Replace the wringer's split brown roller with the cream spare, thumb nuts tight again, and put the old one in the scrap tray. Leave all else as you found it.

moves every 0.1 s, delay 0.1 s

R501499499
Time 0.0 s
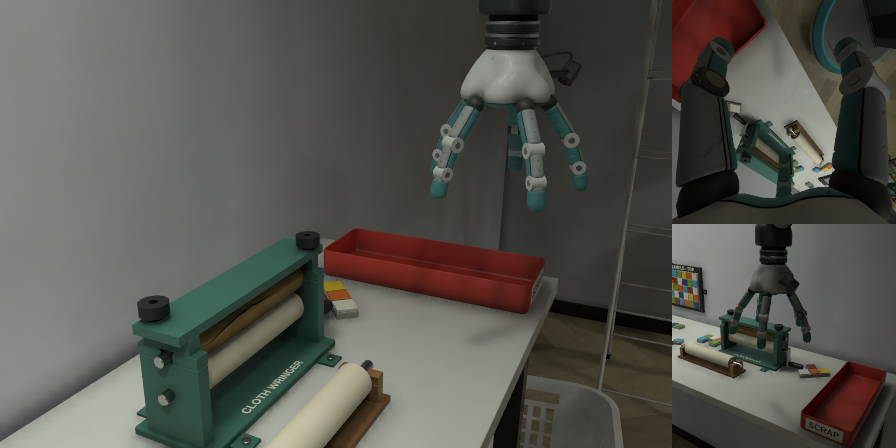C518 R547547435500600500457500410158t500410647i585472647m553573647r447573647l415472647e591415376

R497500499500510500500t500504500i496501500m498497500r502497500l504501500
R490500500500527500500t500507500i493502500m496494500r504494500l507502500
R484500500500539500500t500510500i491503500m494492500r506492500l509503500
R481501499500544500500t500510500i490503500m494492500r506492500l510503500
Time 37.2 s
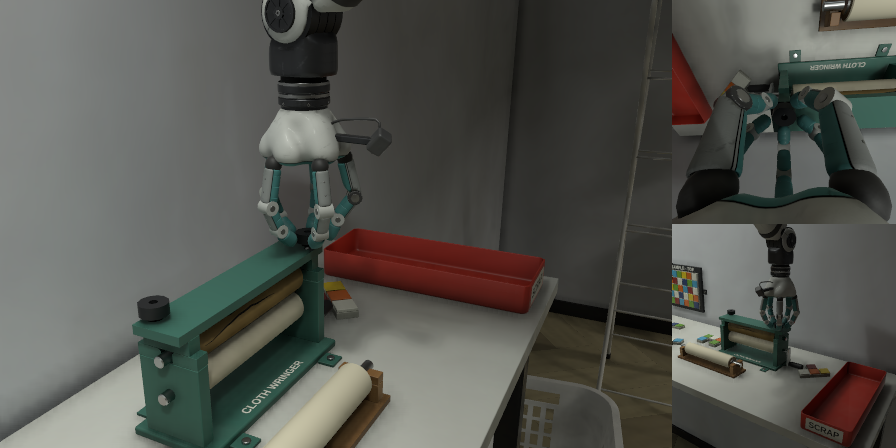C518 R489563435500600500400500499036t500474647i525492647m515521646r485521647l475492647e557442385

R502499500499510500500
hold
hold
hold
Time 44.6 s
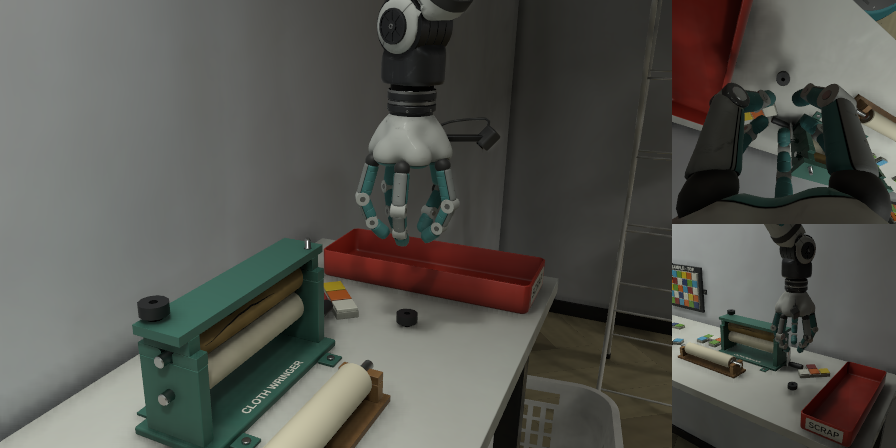C518 R520564447499600500417500444044t500470647i528490646m518524647r482524647l472491647e571433391

R476482477500541500500
R475489477500543500500
R475491477499544500500
R476491477499544500500
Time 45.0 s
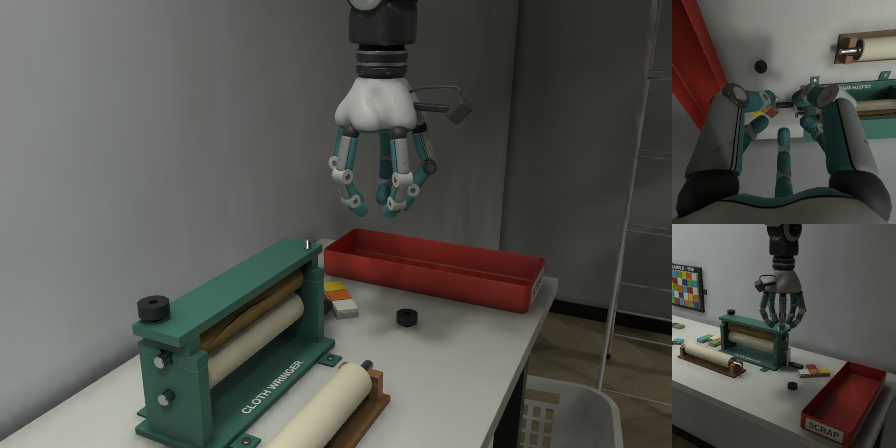C518 R509554438500600501400500501044t500470647i528491646m518524647r482524647l472491647e570429383

R476492477500544500500
R476492477500544501500
R475492477500544501500
R474491477499545501500
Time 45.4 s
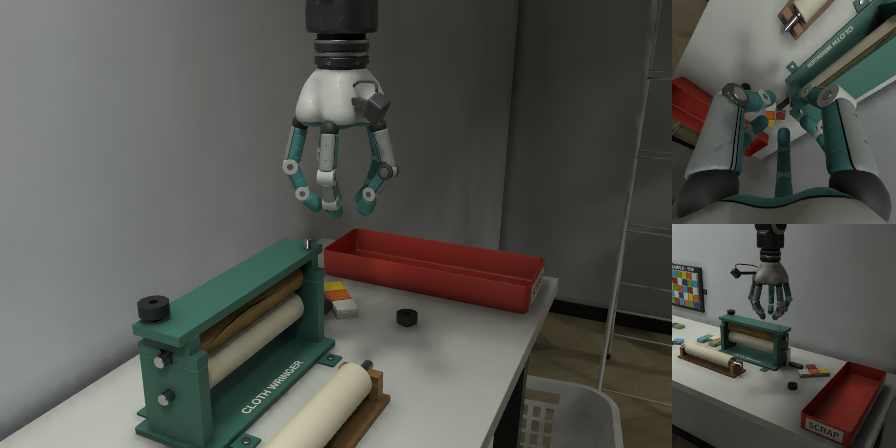C518 R498551427500600501422500563044t500470647i528491646m518524647r482524647l472491647e566429378

R475492476499546500500
R475492476500546500500
R475492476500545501500
R475491476500545501500
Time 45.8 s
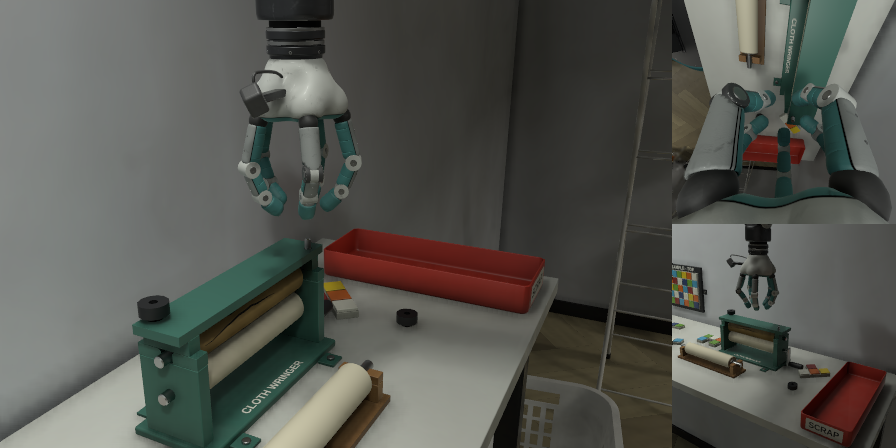C518 R486548417500600500481500598044t500470647i528491646m518524647r482524647l472491647e561430374

R475491477500546500500
R475491476499546500500
R474492476499545501500
R475491477500545501500
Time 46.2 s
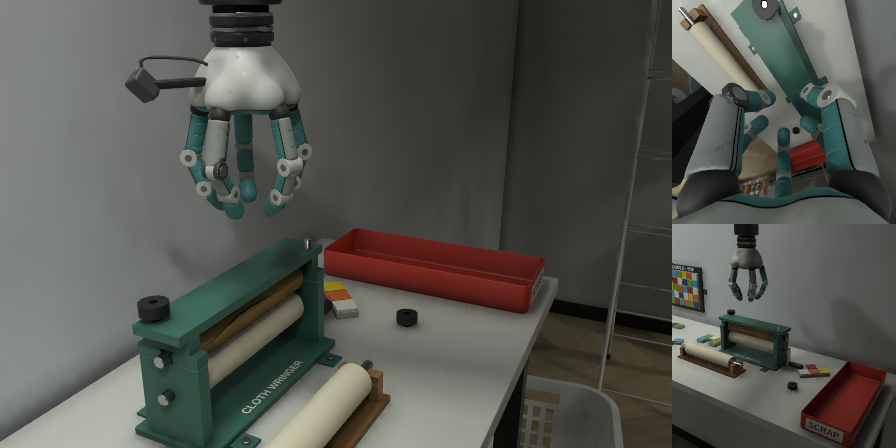C518 R475544406500600500548500588044t500470647i528491646m518524647r482524647l472491647e556433369

R475491477500546500500
R475494476500546500500
R475501477500546501500
R477512479500542501500
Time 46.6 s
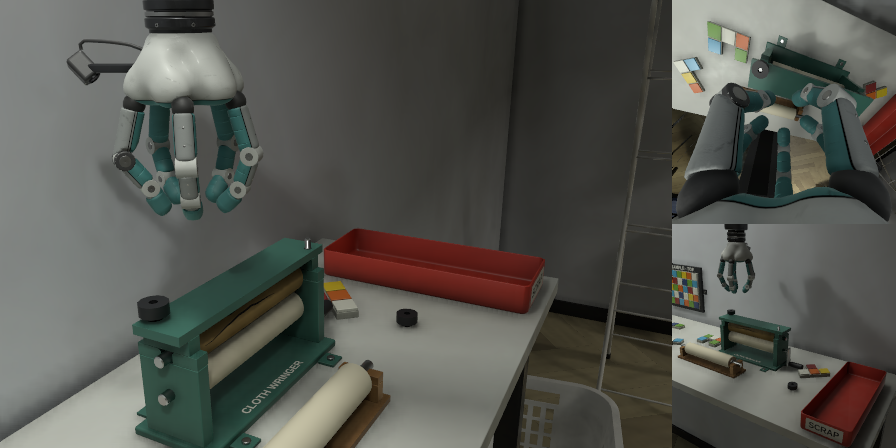C518 R463541395500600500593500537044t500470647i528491646m518524647r482524647l472491647e551437365

R484529485500530500500
R491541491500518500500
R497541497500508501500
R501533500
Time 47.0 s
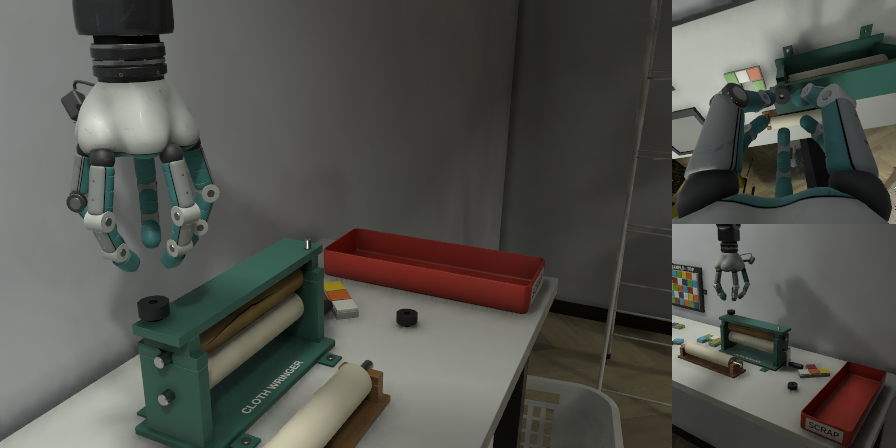C518 R455553388501600500600499490044t500470647i528491646m518524647r482524647l472491647e543446363

R503522501
R502513500
R501506500
hold
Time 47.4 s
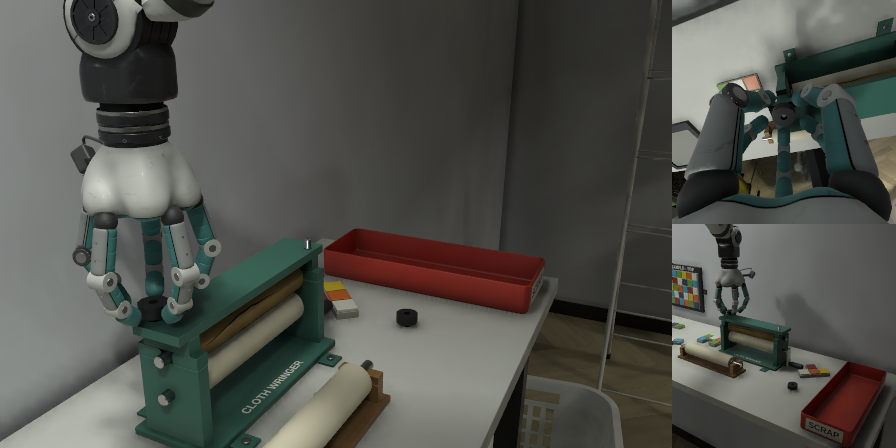C518 R455564388500600500599500489044t500470647i528491646m518524647r482524647l472491647e540451363

hold
R502498501
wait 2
Rt500501500m499500500r501499500l501500500
Rt500505500i497501501m497497500r503496500l504501500
Rt500508500i494502501m495494500r505493500l507502500
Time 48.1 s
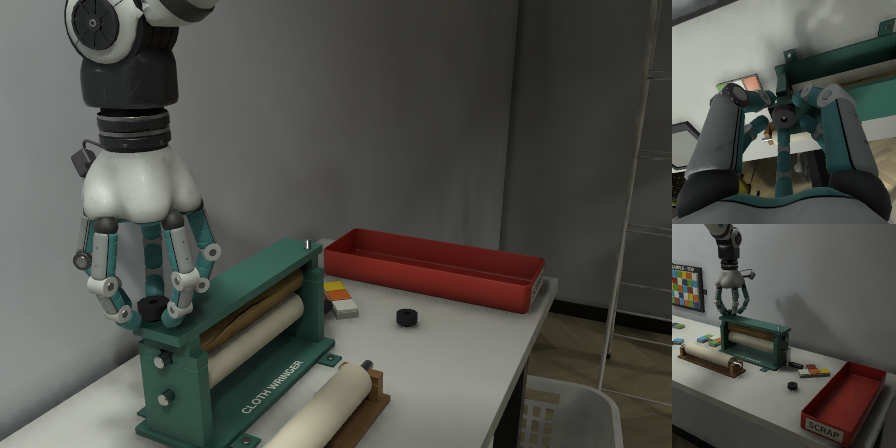C518 R455565388500600500599500489043t500471647i528491646m517524647r483524647l473491647e540451363

Rt500506500i491503500m494492500r504495500l505502500
R502499500499499500500t500506500i494502500m497495500r504495500l505502500
R502499500499497500500t500504500i494502500m497496500r503496500l505502500
R502499501500486500500t500505497i493503496m496494496r505493496l508502496
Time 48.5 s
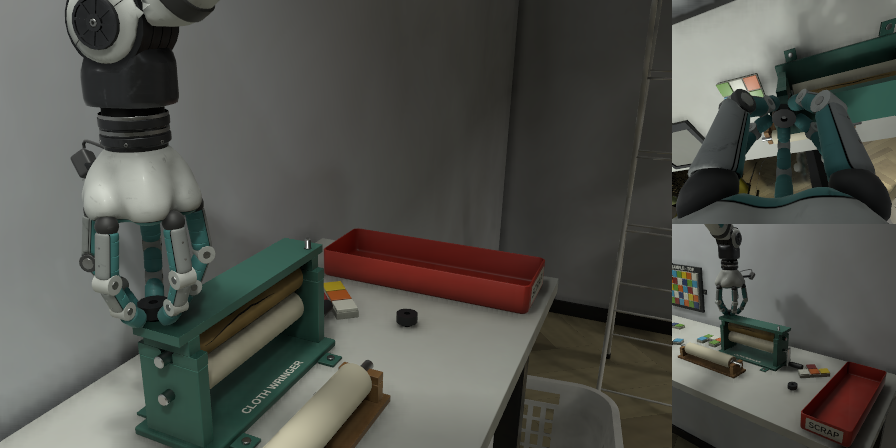C518 R455565388500600500600500490027t500479647i521493647m513517647r487518647l479493647e540451364

R502499501500473500500t500510494i485505491m491487491r510487491l515505491
R501499500500461500500t500511493i484505490m491486490r511486489l516506490
R501498501500453500500t500512493i483505490m491486490r512486489l517506490
R501497501500450501500t500514492i480506487m488484488r514484487l520507488
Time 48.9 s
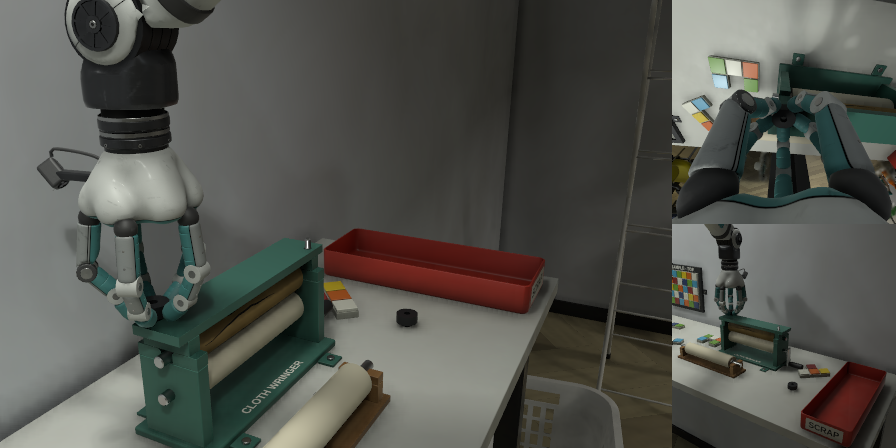C518 R455565388500600500593500536023t500481646i519494646m511515646r488515646l481494646e540452364

R501497500500450501500t500517491i477507485m486481486r516481485l523508485
R501497500500450500500t500519489i474507482m485479483r518479482l526508482
R501497500500449500500t500518489
R502497501500449500500i474506483l525508483
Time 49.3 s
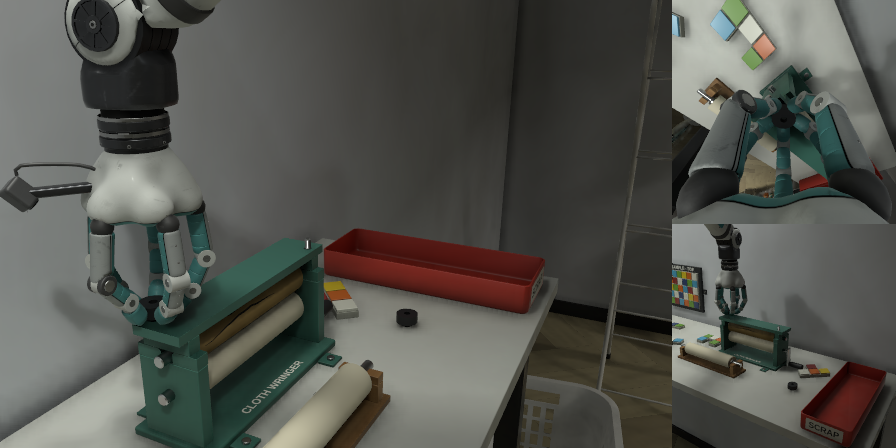C518 R455565388500600500543500590022t500481645i519495645m511515645r488515646l481494645e540452364

R502497501500450500500
R502497501500450500500
R502497501500449501500
R502497501500449500500
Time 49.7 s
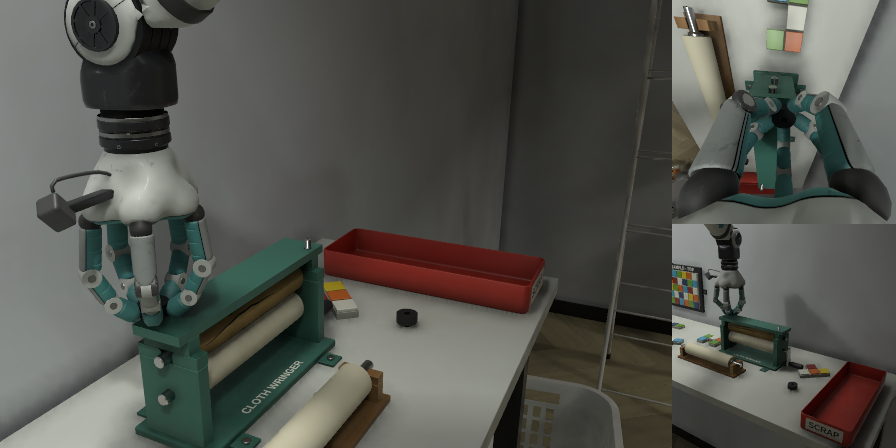C518 R455565388500600500468500595022t500481645i519494645m511515645r489515646l481495645e540452363

R501497501500449500500
R501497500500449500500m484480483l525506483
R502497500500450500500
R502497501500450500500
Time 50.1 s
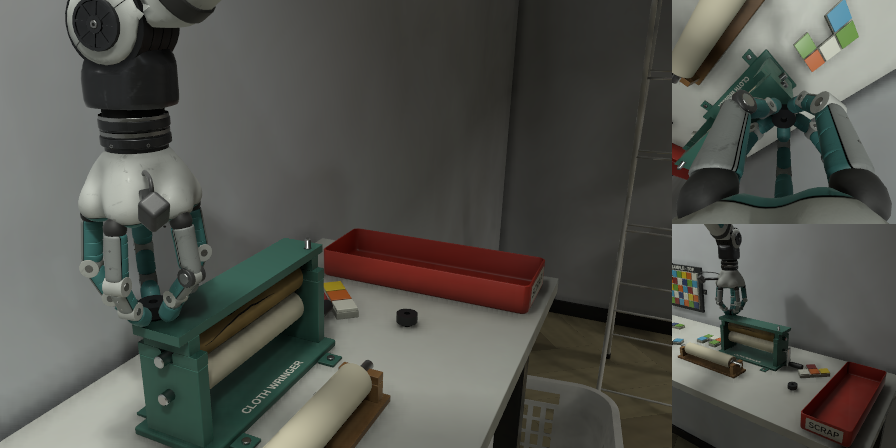C518 R455565388500600500411500545022t500481645i519494645m512515645r489515646l481495645e540451364

R502497501500449500500
R502497501500449500500
R502497501500449500500i474505483m484480483
R502497501500450500500
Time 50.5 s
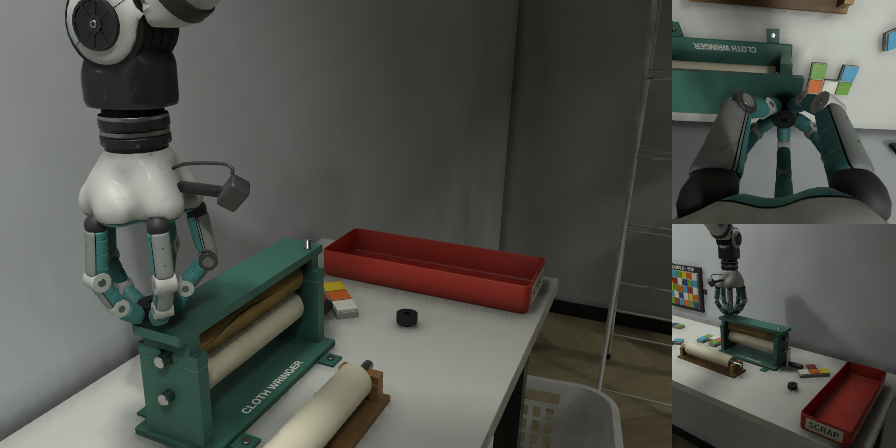C518 R455565388500600500405500470022t500481645i519494645m511515645r489515646l481495645e540451364

R502497501500450500500
R502497501500449500500
R502496501500449500500
R501496501500450500500
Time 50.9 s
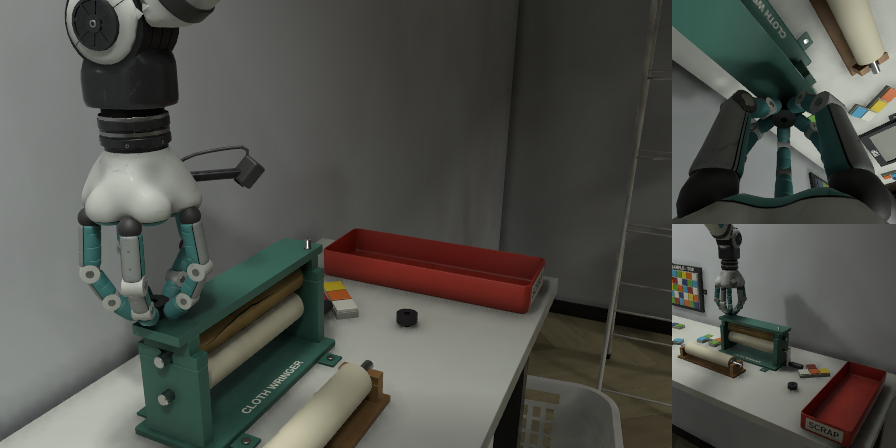C518 R455565388500600500453500412022t500481645i519494645m511515645r488515646l481495645e540451364

R501497501500450501500i474505483r518480482
R502496501500449501500
R501496501500449500500
R501496501501449500500
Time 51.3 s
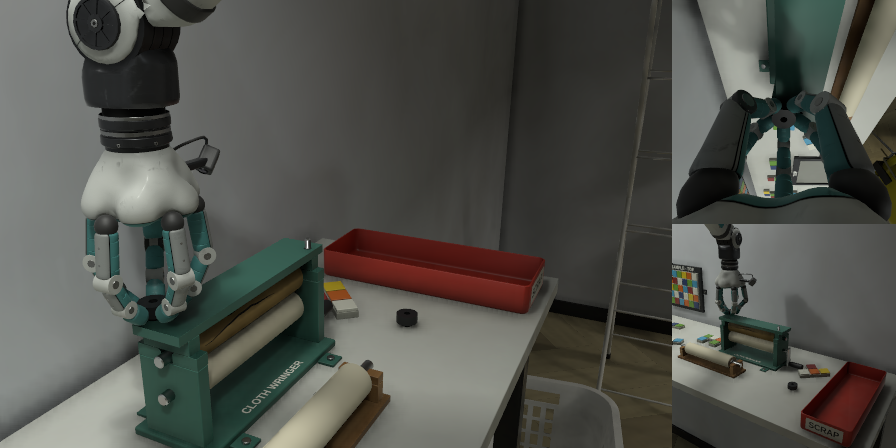C518 R455565388500600500527500404022t500481645i519494645m511515645r489515646l481495645e541451364

R501496501500450501500
R501496501500450501500
R501496501500460500500
R501496501500480500500
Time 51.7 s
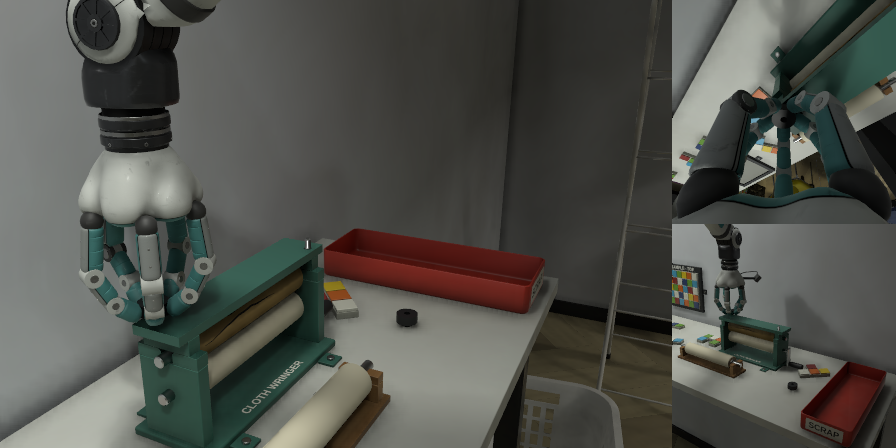C518 R455565388500600500585500448022t500481645i519494645m511515645r489515646l481495645e541451364

R501496501500494501500i473504483m483481484r519480482l526505484
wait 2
R501497501500501500500t500510495i484503492m490489492r511488491l515503492
Rt500501499i498501499m499499499r501499499l502500499
R501497501500501500500t500499500i501500500m501500500r500501500l499500500
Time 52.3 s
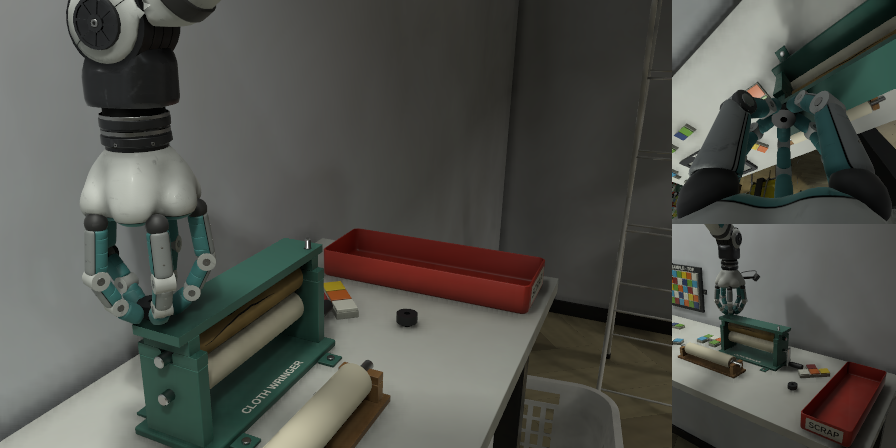C518 R455565388500600500590500457022t500481645i519493646m511515645r489515646l481494646e540451364

R501498500500504500500m501500500
R502498500500515500500t500499499i500500499m500500499r500500499
R502499500500527500500i500500499m500500499l500499499
R502499500500539500500t500497499i502499499m500502499r498501499l498499499
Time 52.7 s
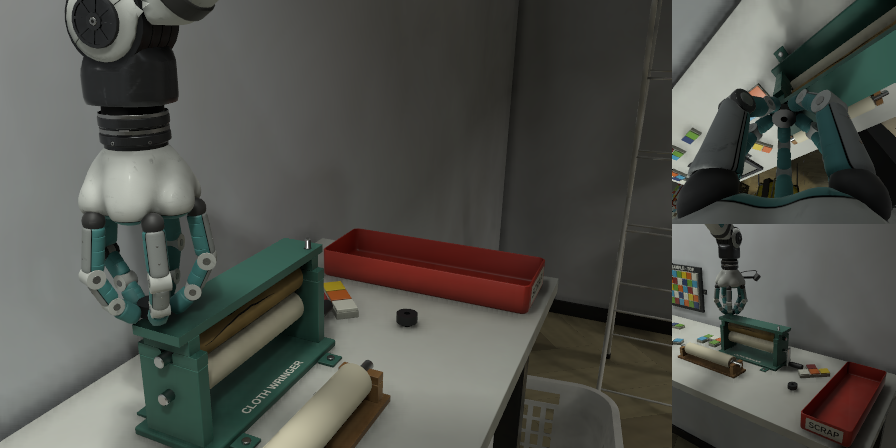C518 R455564388500600500585500448027t500479646i521493646m513517646r488517646l479494646e540451364

R501499500500547500500t500497500i502499500l498498499
R501499500500550500500r498501500l499499500
R502499501500550500500t500500501
R502499501500550500500m501501501r499502501
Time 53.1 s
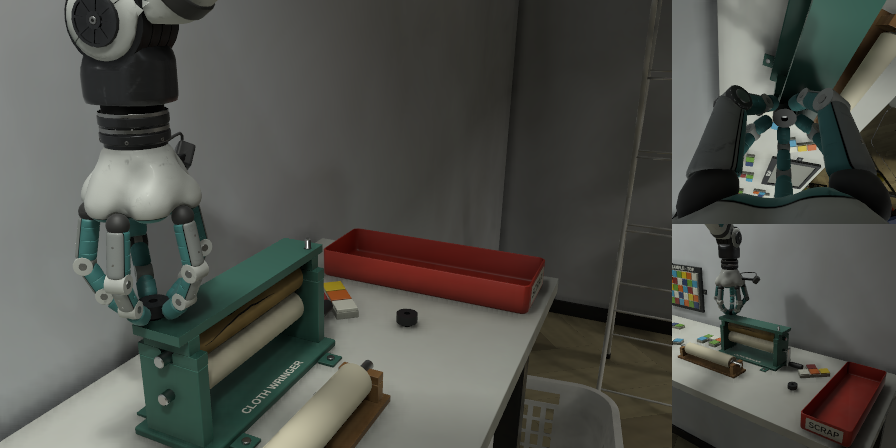C518 R454564388500600500535500406031t500476645i522493645m513518645r486518646l477493645e540451364

R501499500500551500500t500500501i501500501l500500501
R501499500500551500500
R502499500500550500500t500499500i502500500m501501500l499500500
R502499500500550500500t500499500i501500500m501501500r500501500l499499500
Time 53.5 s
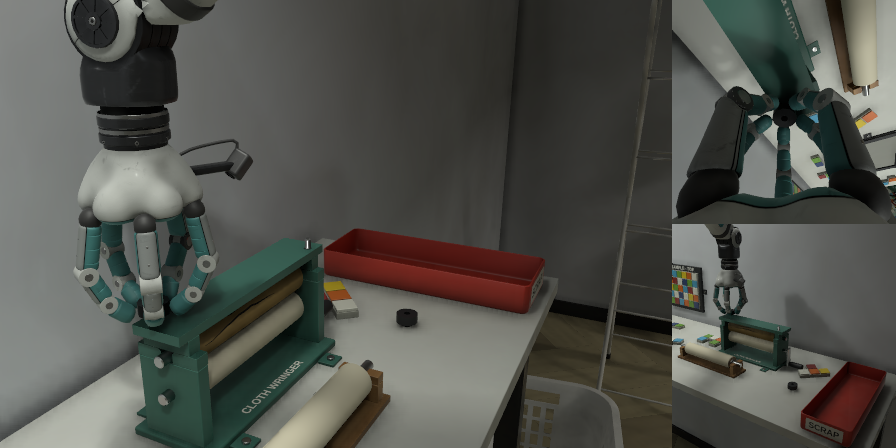C518 R455564388500600500460500408033t500476646i523492646m514519646r485520646l477493646e540451363

R501499501500551500500t500498500
R501499501500551500500i501499501l499499501
R502499500500550500500
R502499500500550501500
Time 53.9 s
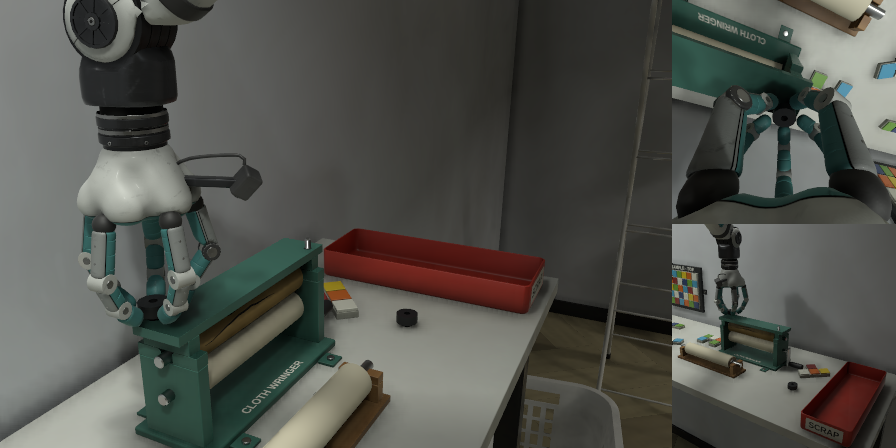C518 R454564388500600500407500463035t500474646i524492646m515520646r485521646l476492646e540452363

R502499500500551501500
R501498501499551500500
R501498501499550500500
R501499501500550500500
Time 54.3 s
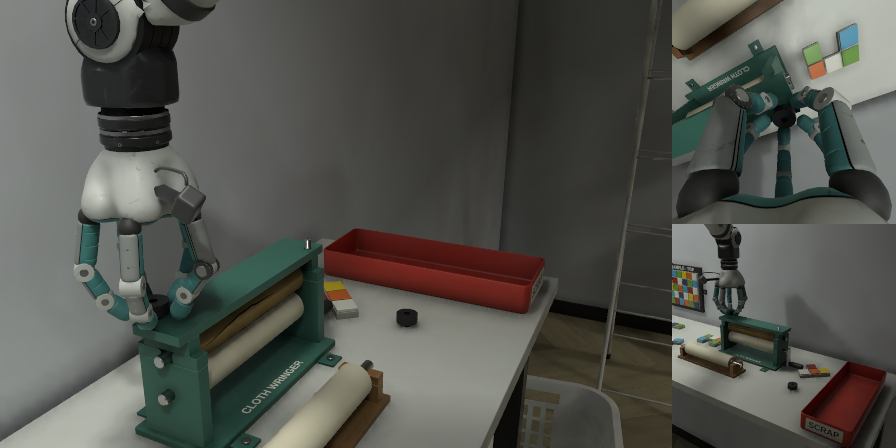C518 R455564388500600500407500538035t500474646i525492647m515520646r485521646l476492647e540451364

R502499500500550500500
R502499500500551500500
R502499500500551500500
R501499501500550500500
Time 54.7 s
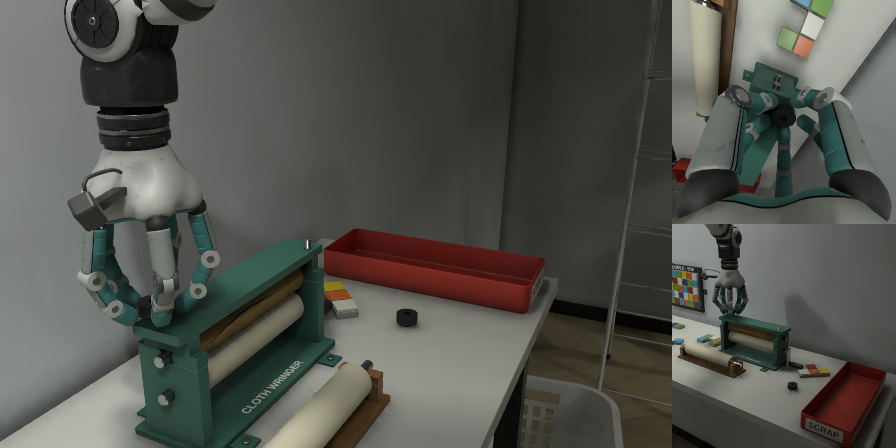C518 R455564388500600500460500592035t500474646i525492647m515520646r485521646l476492647e540451364

R501499501500550501500
R502499500500551501500
R502498500500551500500
R501498500500550500500
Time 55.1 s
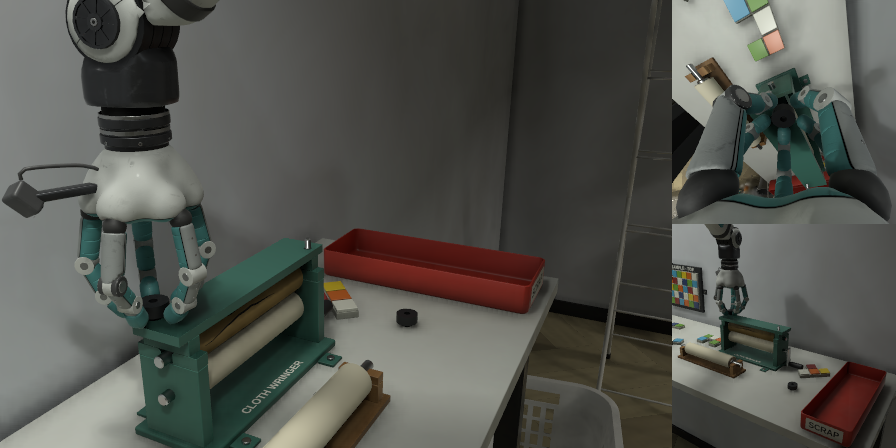C518 R455565388500600500535500594035t500474646i525492647m515520646r485521646l476492647e541451364

R501499501500550500500
R501499501500551500500
R501499500500550500500
R502499500500550500500
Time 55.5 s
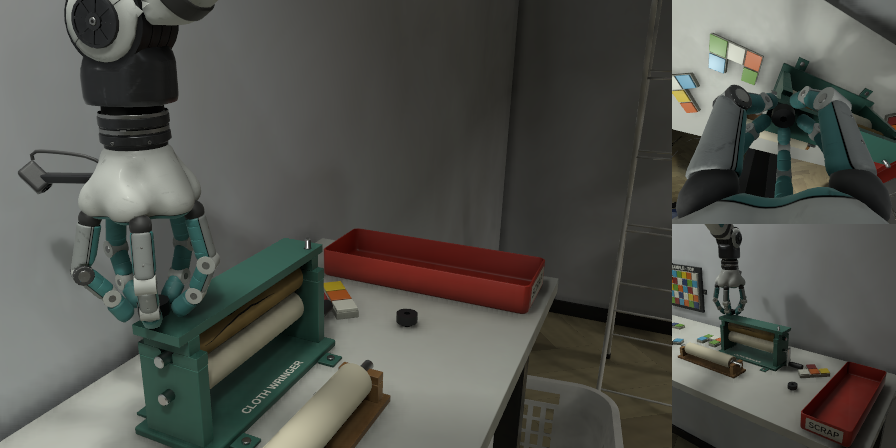C518 R455564388500600500590500543035t500474646i525492647m515520646r485521646l476492647e540452364

R502499500500540500500
R502499501500520500500
hold
hold
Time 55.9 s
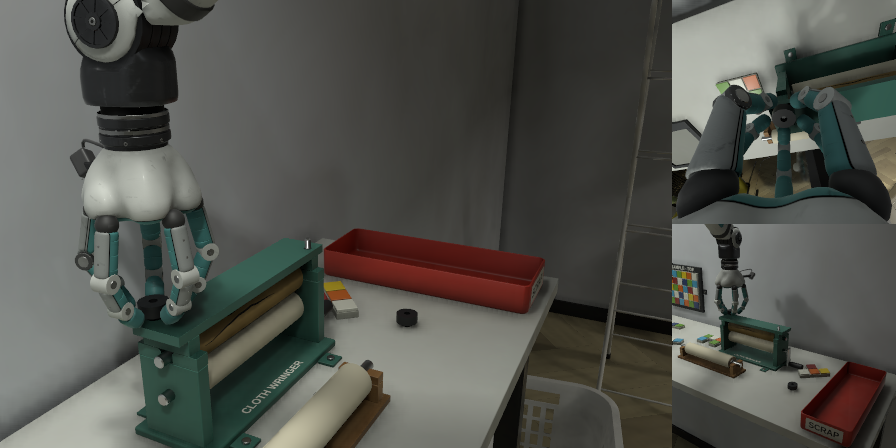C518 R455564388500600500599500489035t500474646i525492647m515520646r485521646l476492647e540452364

R501498500
Rt500502501i497501500m499499501r502498501l504501500
Rt500504501i495502500m498497501r503496501l505502500
Rt500504500i495502500m497497500r503496500l505502500
R502499500500499501500t500506500i495502500m496495500r503496500l504502500
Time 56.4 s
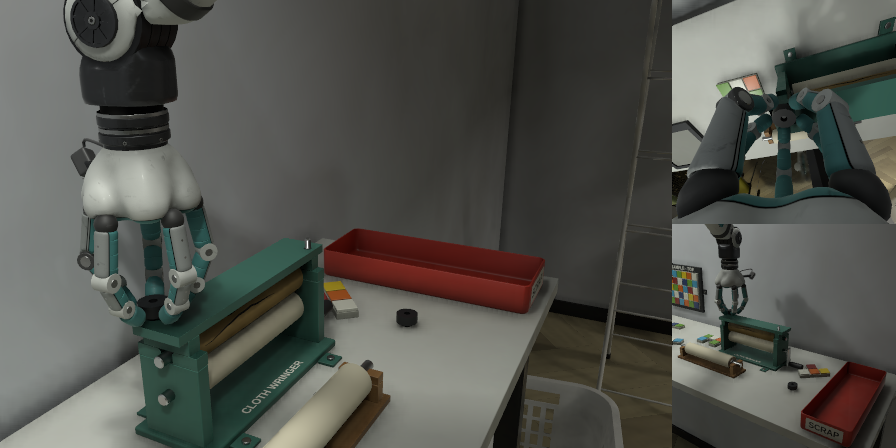C518 R455564388500600500599500489031t500476647i522493647m514519647r487519647l479493647e540452364

R502499500500493501500t500504498i495502497m496495497r504494497l506502497
R501499501500481500500t500508496i489504494m494491494r507490494l511504494
R501499501500468500500t500510494i486505491m492488492r509487491l514505491
R501498501500457500500t500510495l514505492
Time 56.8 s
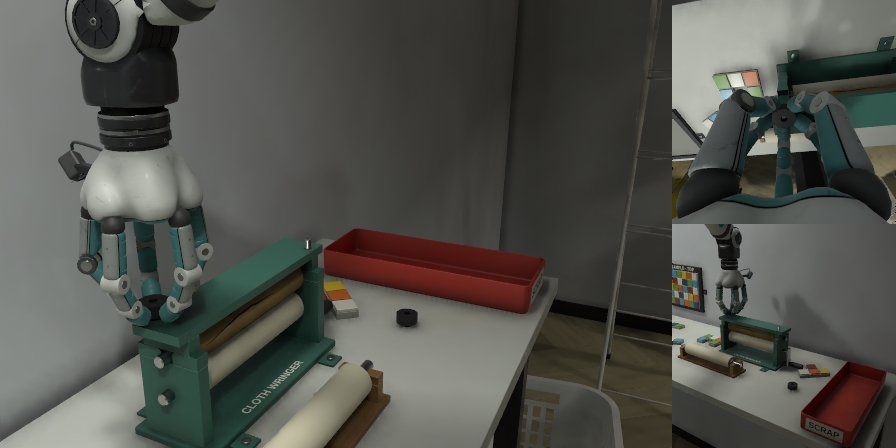C518 R455565388500600500600500509025t500479646i519494646m511517646r488516647l481493646e540451364

R501498501500451500500t500511494i485504492m492487492r510487491l515506491
R501498500500450500500t500512494i483504491m491485491r511485490l517507490
R501498500500450501500t500514492i481505489m490484489r512483488l519508488
R501498501500449501500t500513493
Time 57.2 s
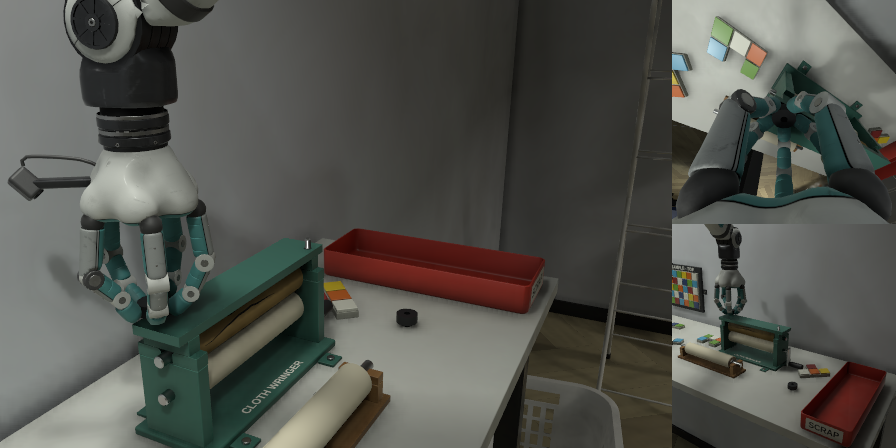C518 R455565388500600500568500573024t500480646i518494646m511516646r489516646l482494646e540452363

R501497501500449500500
R501497501500450500500
R501497501500450500500
R502497501500449500500
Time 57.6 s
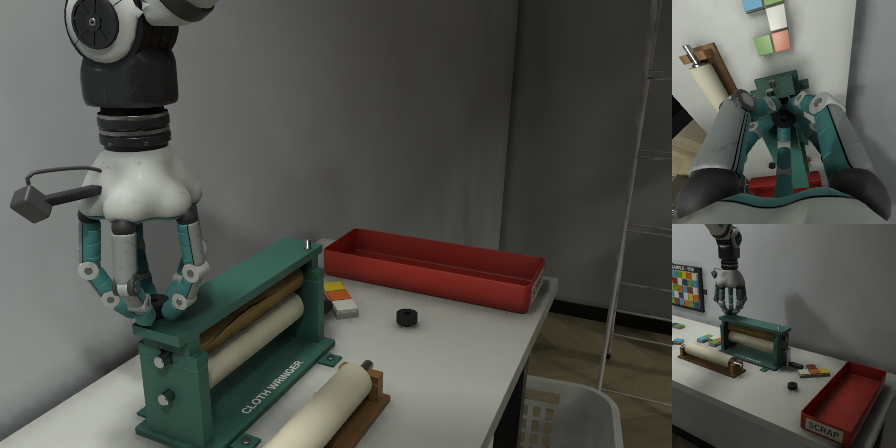C518 R455565388500600500498500600023t500480646i518494646m511516645r489516646l482494646e540451364

R502497500500449500500
R501497500500449501500m491484489
R501497501500449501500
R501497501500450500500
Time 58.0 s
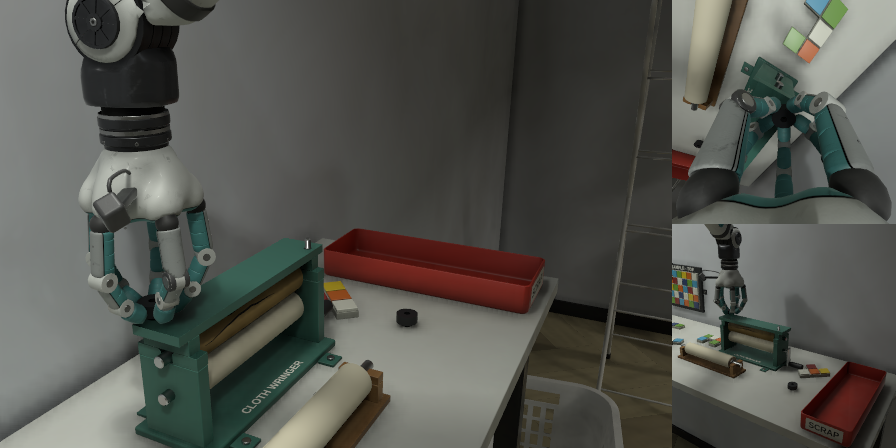C518 R455565388500600500428500570023t500480646i518494646m511516645r489516646l482494646e541451363

R501497501500450500500
R501497500500449500500
R501497500500449500500
R501497501500450500500
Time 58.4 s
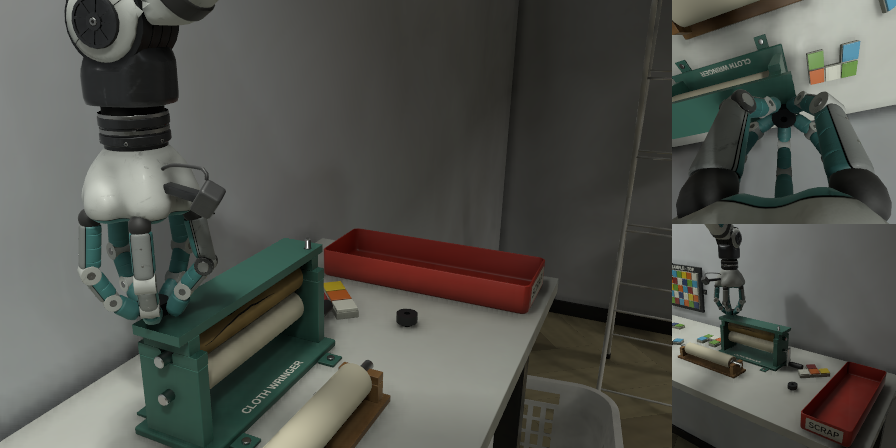C518 R455565388500600500400500500023t500480646i518494646m511516645r489516646l482494646e540451364

R502497501500450501500
R502497501500449501500t500514492m492484490l518508489
R501497500500449500500
R501497500500449500500
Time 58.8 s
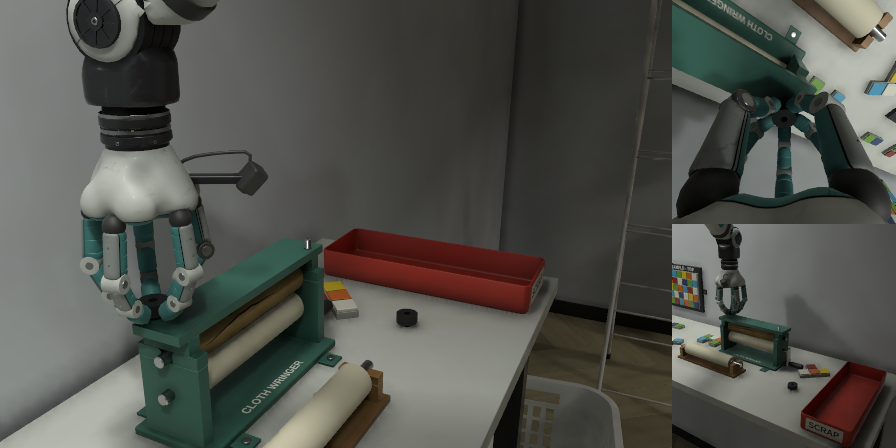C518 R455564388500600500428500431023t500480646i518494646m511516645r489516646l482494646e541451364

R501497500500449500500
R502497501500450500500
R502497501500450500500
R502497501500449501500
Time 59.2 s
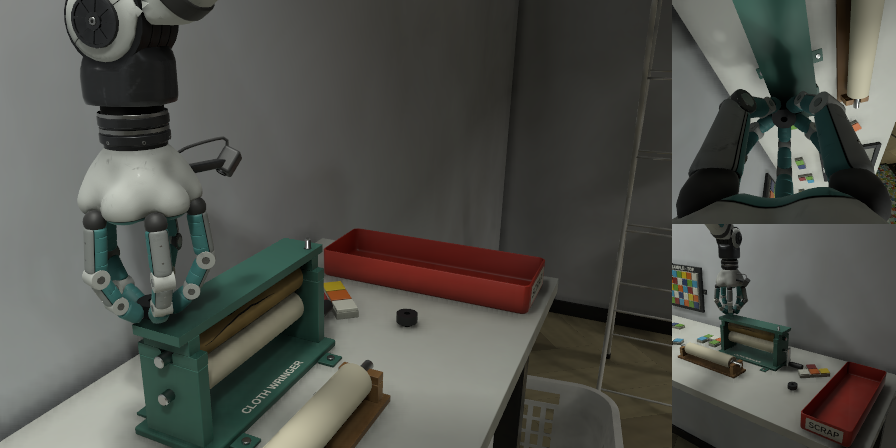C518 R455564388500600500496500400024t500480646i518494646m511516645r489516646l482494646e540451364

R502497500500449501500
R501497500500450500500
R501497500500450500500
R502497501500451500500r510482488l518506489
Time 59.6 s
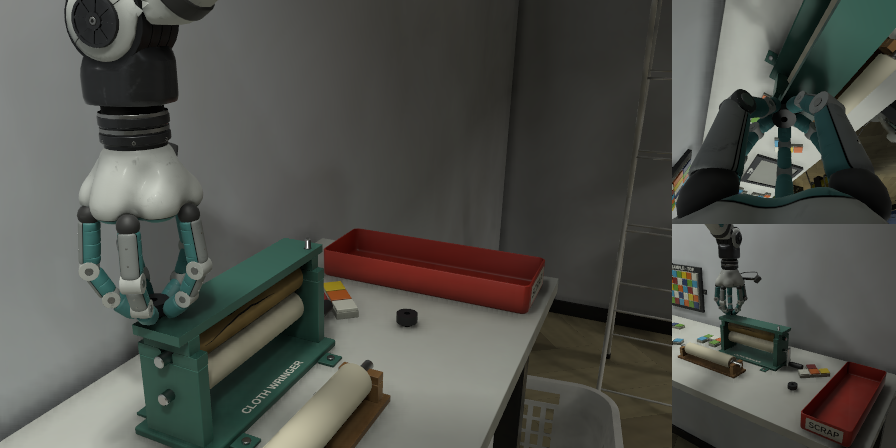C518 R455564388500600500567500426024t500480646i518494646m512516645r489516646l482494646e540451364

R502497501500467500500
R501497501500487501500
hold
hold
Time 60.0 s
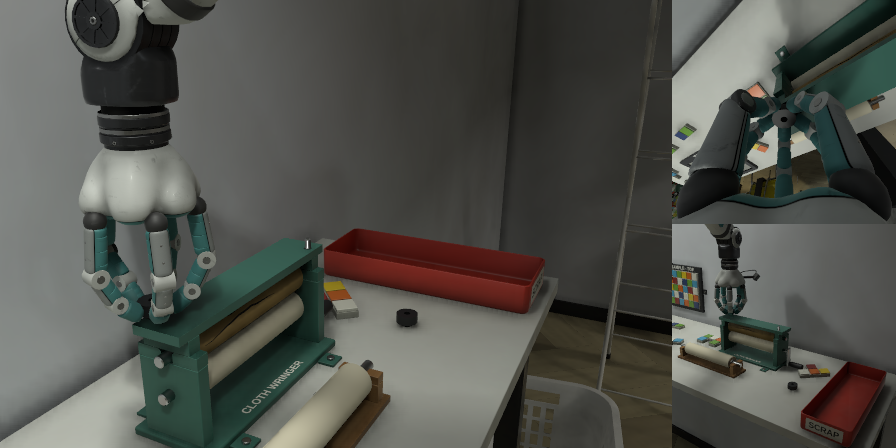C518 R455564388500600500590500457023t500480646i518494646m511516645r489516646l482494646e541451364

R501497500500501500500t500512494i485505492m492486492r509485490l516506491
Rt500505498i493502497m497494497r504493497l507502497
R501497501500501500500t500499500i499500500m500501500r499500500l499500500
R502498501500503500500i500500499
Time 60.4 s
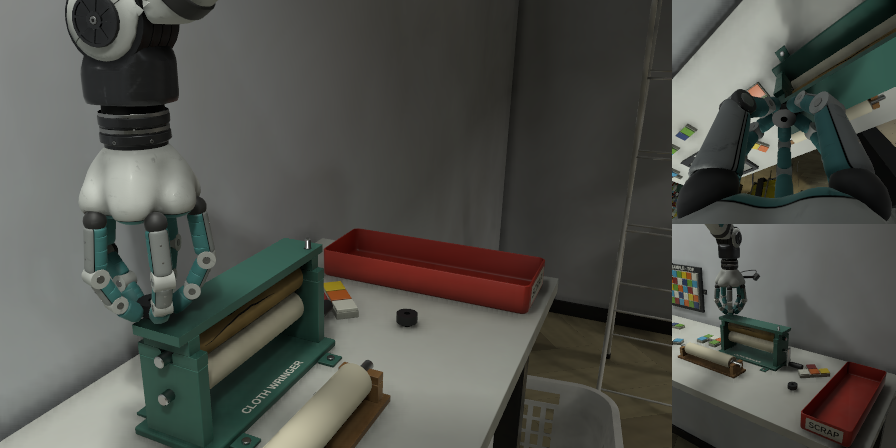C518 R455564388500600500590500456025t500479646i519494646m512516646r489517647l482494646e541451364

R502499500500514500500i501500499m500500499r500500499
R501499500500527500500t500499499i501500499m501500499r500500499l500500499
R501499500500539500500t500498500i502500500m502501500r499501500l499499500
R502499500500547500500t500497500i502500500m502502500r498501500l498498500
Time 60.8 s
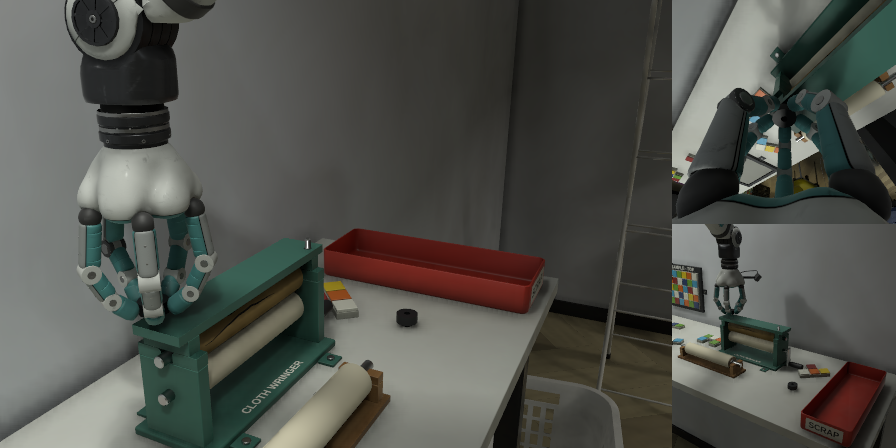C518 R454564388500600500574500432028t500478646i521493646m513518646r488519647l480494646e541451364

R502499500500550500500t500499500i502500500m501502500l498498500
R502499500500550500500
R502499501500550500500t500499500i502499500r499502500l498500500
R501499501500551500500m501501501r499501500
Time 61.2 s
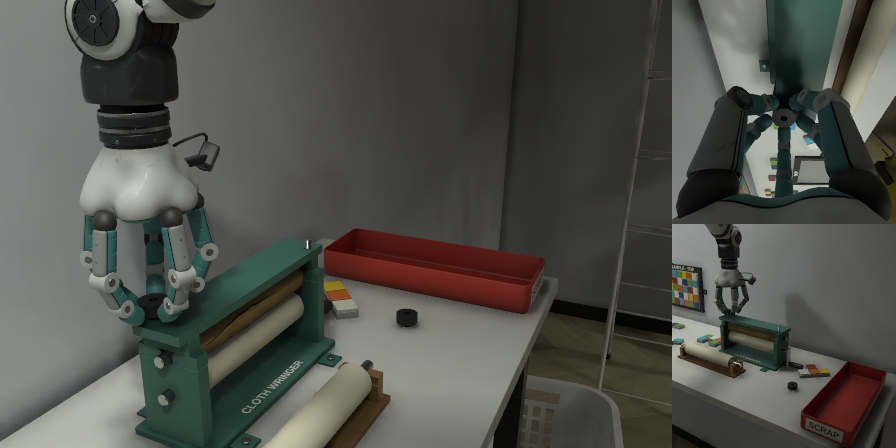C518 R455564388500600500507500400032t500476646i523493646m514520646r486520647l478492646e541451363

R501499501500551500500t500498501r499501500l498500501
R502499500500550500500i501500501
R502499500500550500500m500501500l499500500
R501499500500551500500
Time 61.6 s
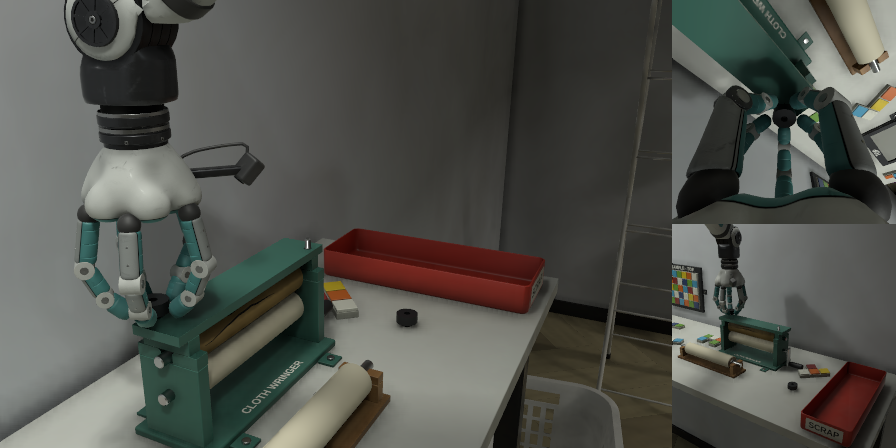C518 R455564388500600500436500423035t500474647i524492646m515521647r485521647l476492647e541451363

R501499500500551501500
R502499500500550501500
R502498501499550500500
R501498501499551500500
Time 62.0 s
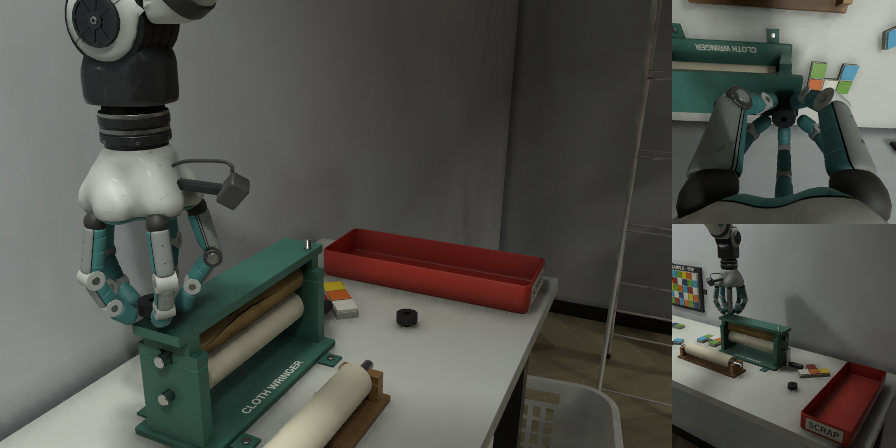C518 R455564388500600500401500490036t500474647i525492647m515521646r485521647l476492646e541451363

R501499501500551500500
R502499500500550500500
R502499500500550500500
R501499500500551500500
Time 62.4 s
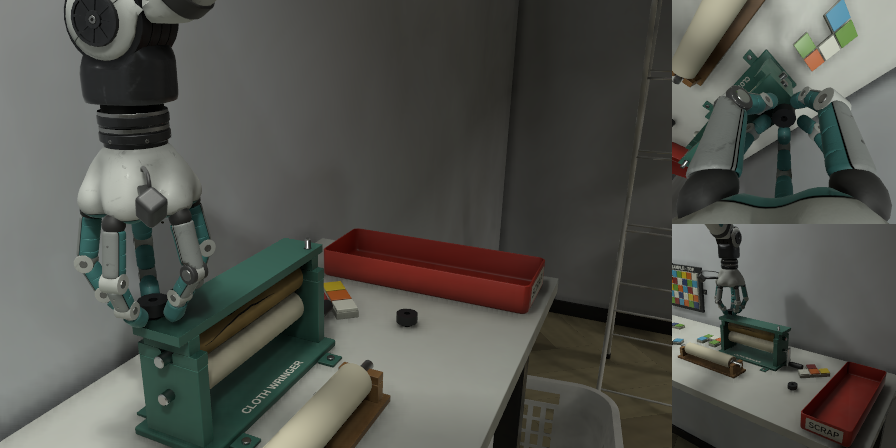C518 R455564388500600500422500562036t500474647i525492647m515521646r485521647l476492646e541451363

R501499501500551501500
R502499501500550501500
R502498500500550500500
R501498500500551500500
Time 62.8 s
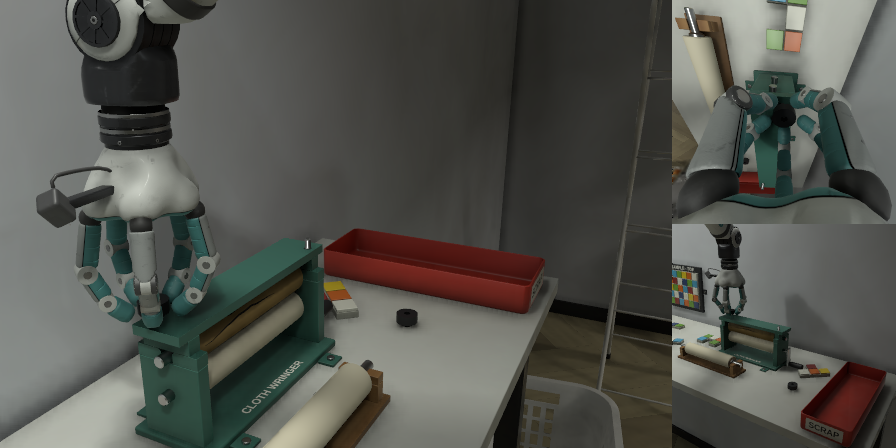C518 R455564388500600500487500599036t500474647i525492647m515521646r485521647l476492646e541451363

R501499500500551500500
R502499501500550500500
R502499501500550501500
R501499501500551501500
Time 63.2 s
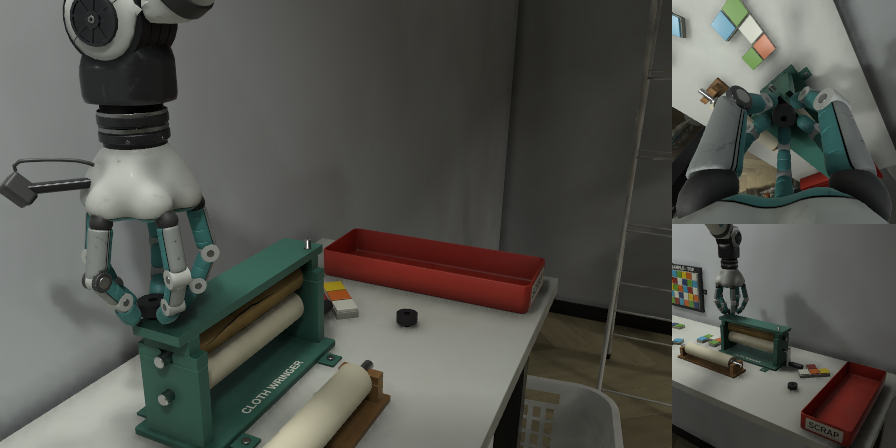C518 R455564388500600500560500580036t500474647i525492647m515521646r485521647l476492646e540451363

R501499500500551500500
R501499500500550500500
R502499500500549500500
R502498500500540500500
